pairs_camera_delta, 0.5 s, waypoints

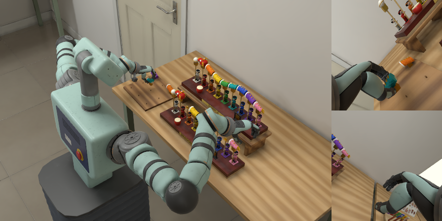R 282 96 1410, 35 63 69, 89 -45 -3, 39, tips 12 14 104, 20 65 105, 6 65 105. L -81 -160 2113, 22 63 75, -80 55 -23, 19, tips 13 -23 104, 20 -54 105, 6 -55 105. Base. Camera 1381, -2 -74 -67

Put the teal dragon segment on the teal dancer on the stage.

R: position x=+0 y=+0 z=+0 rotation rx=+0.1 ry=+0.0 rz=+0.0 grip=+1 thumb thumb_x=+0 thumb_y=+0 thumb_z=+0 index index_x=+0 index_y=+0 index_z=+0 middle middle_x=+0 middle_y=+0 middle_z=+0 | L: position x=+23 y=-78 z=-121 rotation rx=+0.0 ry=-0.4 rz=-0.4 grip=-15 thumb thumb_x=+1 thumb_y=-9 thumb_z=-2 index index_x=-1 index_y=+4 index_z=-1 middle middle_x=+0 middle_y=+4 middle_z=-1 | base forward=+0 left=+0 turn_left=+0.0
